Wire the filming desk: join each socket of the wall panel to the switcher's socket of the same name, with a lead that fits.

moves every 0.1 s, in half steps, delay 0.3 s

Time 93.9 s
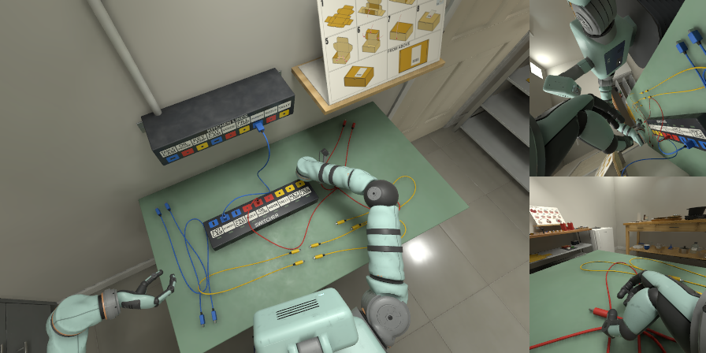C563 R576743373557567548565499424013t514522590i514557591m505536563e579681325 L428684273536550579409500542023t512479605i518443605m503443605e398676179

R506514502
hold
hold
hold
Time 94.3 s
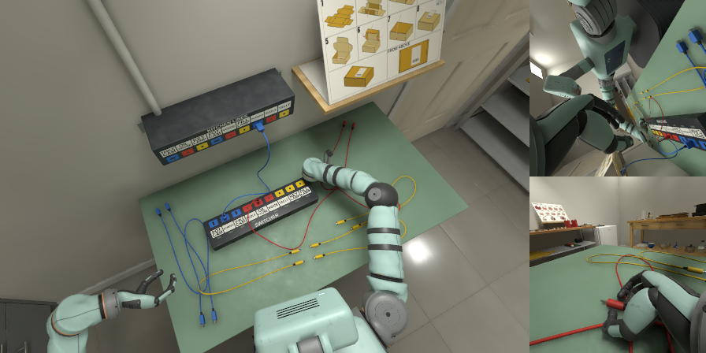C563 R580749377555567550567500426012t514522590i514557591m506536561e580685325 L428683272536550579409500542023t512479605i518443605m503443605e398676179

hold
Rm499501503
Rt500503500i500497500
Rt500505500i500495500
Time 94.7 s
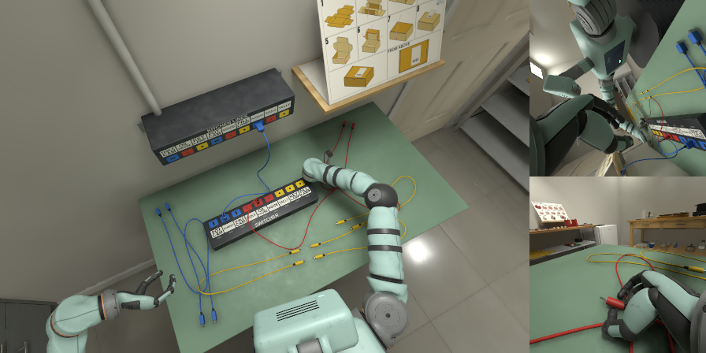C563 R580750377555567550567500426012t514522590i514557591m506536560e580685325 L428684272536550579409500542023t512479605i518443605m503443605e398676180

Rm500500502
Ri501495500
Ri501495500
Rt500501500i501495500
